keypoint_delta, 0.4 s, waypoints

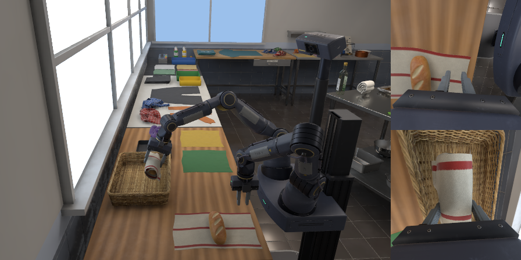R -191 773 1405, -35 94 -3, -93 -35 -7, 68. L 221 819 1154, 0 100 1, 100 0 8, 26. Base. Camera 905, 1 39 92, 100 -2 0

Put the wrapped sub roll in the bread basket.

R472516503480497499492491500 L500500500 B500500500
